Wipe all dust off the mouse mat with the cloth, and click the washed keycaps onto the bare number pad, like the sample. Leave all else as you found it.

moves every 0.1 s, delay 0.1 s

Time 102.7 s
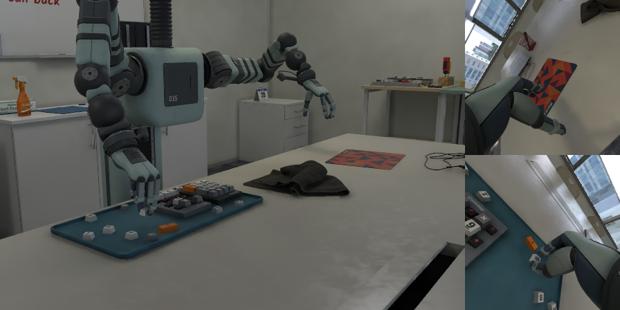C512 R460571470500600499575500434005t513526604i513550605m506537556r492535550e427470526 L571552651500600500428500569077t512506604i517418606m504415605r489415602e531519725

R508496525501456499500
R508500525500455499500
R508501526500455499500
R508502527500455499500
R508502527500455500500
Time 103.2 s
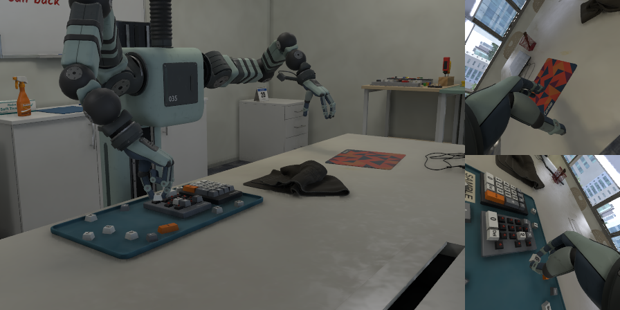C512 R464569483500600500600500508005t513526604i513550605m506537556r492535550e425474523 L571552651500600500428500569077t512506604i517418606m504415605r489415602e531519725

R507503525500458500500
R507503522500463499500
R505502517500471499500
R503501512500479500500
R501501508500488500500
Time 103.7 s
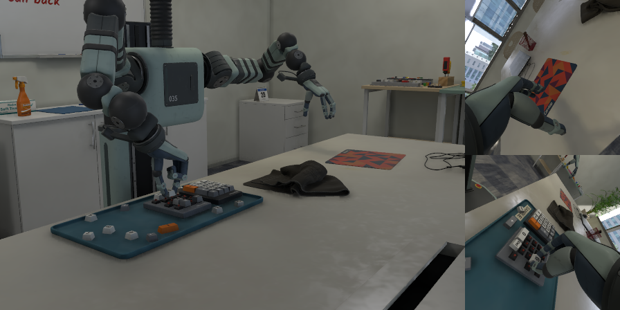C512 R468571495500600500570500572005t513526604i513550605m506537556r492535550e434480520 L571552651500600500428500569077t512506604i517418606m504415605r489415602e531519725

hold
hold
hold
hold
R500499500
hold
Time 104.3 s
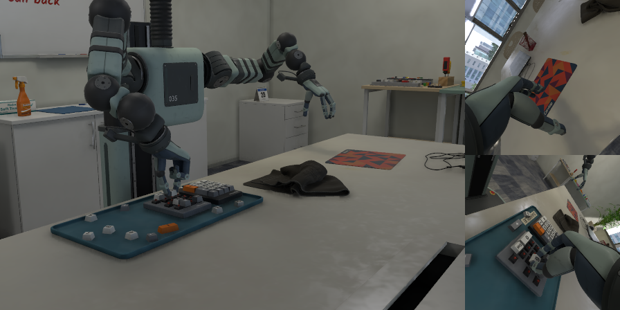C512 R469571497500600500561500579005t513526604i513550605m506537556r492535550e436481520 L571552651500600500428500569077t512506604i517418606m504415605r489415602e531519726

hold
hold
R499503502500503500500
R499506503500506500500
R499507502500505500500
R499505501
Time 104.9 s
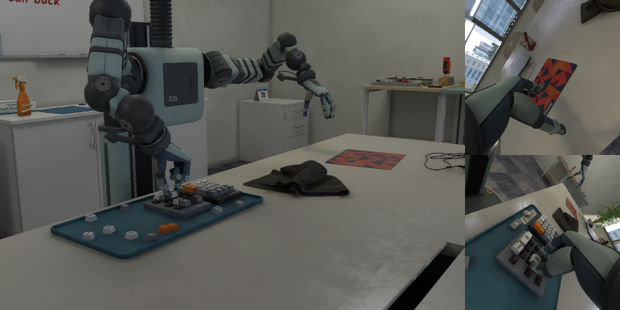C512 R469572497500600500565500576005t513526604i513550605m506537556r492535550e436481521 L571552651500600500428500569077t512506604i517418606m504415605r489415602e531519726

R500503501
hold
hold
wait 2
Rt500503499i500497499
Rt499500500i500499500
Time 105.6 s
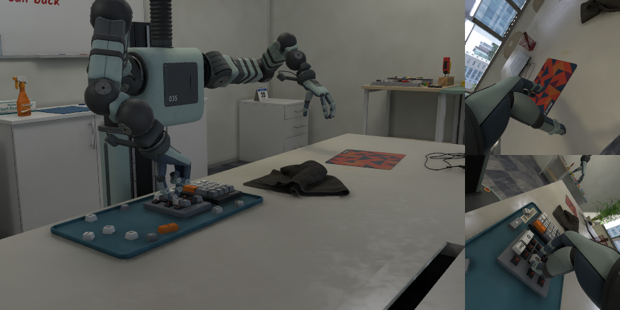C512 R469574498500600500566500575005t513526604i513550605m506537556r492535550e436482520 L571552651500600500428500569077t512506604i517418606m504415605r489415602e531519726

Rt500499500i500501500
Ri500501500
Rt501499500i500501500
Ri500502500
Rt500495500i500505500
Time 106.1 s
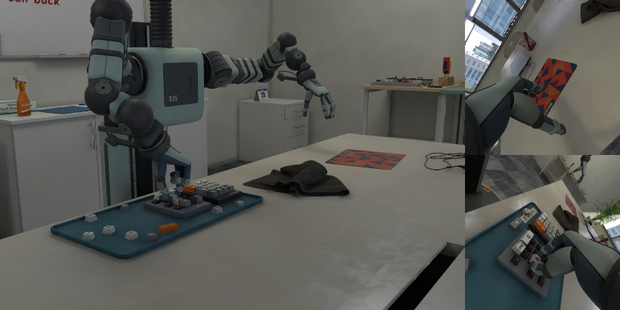C512 R469574498500600500566500575007t513524604i513552605m506537556r492535550e436482520 L571552651500600500428500569077t512506604i517418606m504415605r489415602e531519726

Rt500492500i500509500m500499503r500499503
Rt499489500i499514500m500500504r500499504
Rt500493500i499515500m500500504
R499500500i500509500m500500504r500500503
Ri500501500
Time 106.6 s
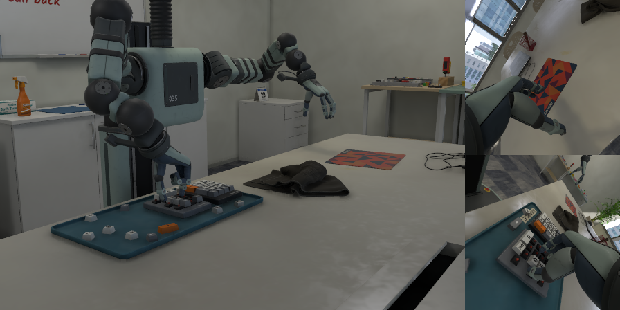C512 R469574498500600500566500575024t513514604i512566605m506536560r492534554e436482520 L571552651500600500428500569077t512506604i517418606m504415605r489415602e531519726

hold
hold
R499498501
R499495501i500499500
R496493508500499500500
R492492521500497500500
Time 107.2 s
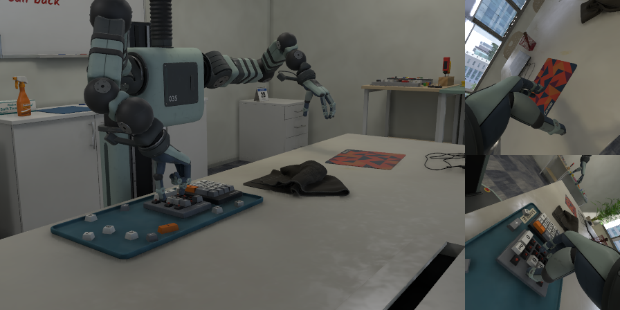C512 R469573498500600500566500575024t513514604i513565605m506536562r492534555e436481521 L571552651500600500428500569077t512506604i517418606m504415605r489415602e531519726

R488493534500495500500
R484496542500495500500
R485499539500495500500
R489501529500496500500
R493502517
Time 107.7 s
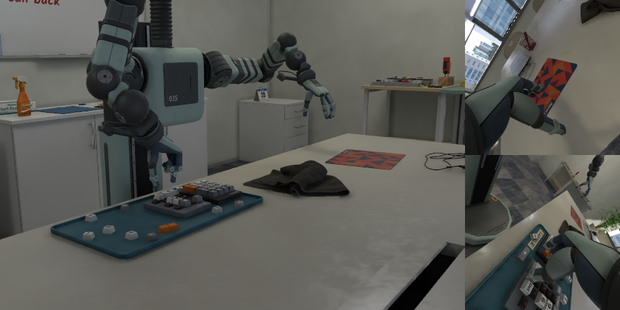C512 R462571515500600500560500580024t513514604i513565605m506536562r492534555e443472529 L571552652500600500428500569077t512506604i517418606m504415605r489415602e531519725

R496502506500499500500
hold
R499500500
hold
hold
R500507501
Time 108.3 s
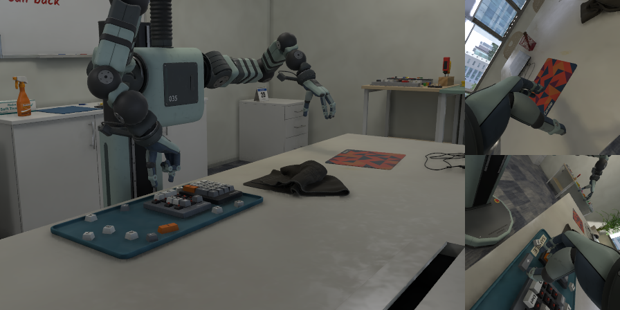C512 R461572518500600500559500581024t513514604i513565605m506536562r492534555e444470531 L571552651500600500428500569077t512506604i517418606m504415605r489415602e531519725

R500515501
R499517501
R499514500
R499510500
R499506500
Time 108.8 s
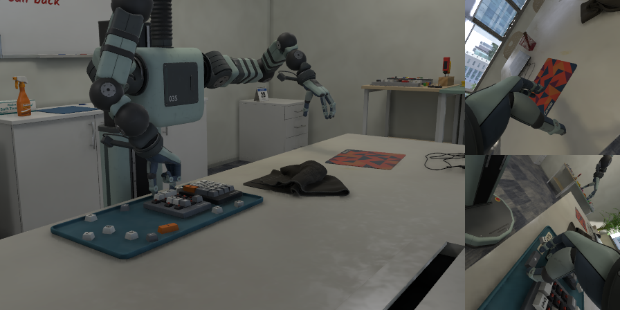C512 R461579518500600500559500581024t513514604i513565605m506536562r492534555e446475528 L571552651500600500428500569077t512506604i517418606m504415605r489415602e531519725

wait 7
R499501500
hold
Rt499499500
hold
hold
Rt500503500i500497500
Rt500505500i500495500
hold
Ri500495500
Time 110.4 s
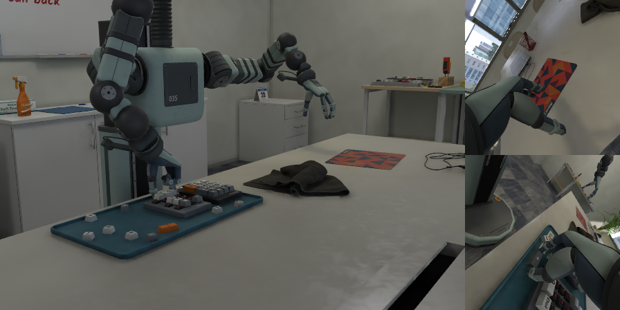C512 R461580518500600500559500581022t513514605i512563605m506536562r492534555e446476528 L571552652500600500428500569077t512506604i517418606m504415605r489415602e531519725

Rt500505500i500495500
Rt500505500i500494500
Rt500501500i500498500
Rt500505499i501494499r500500499
Rt500506499i501493499m500500498r500500497
Rt500508499i501492499m500500497
R498501500i501492498
Rm500500497r500500498
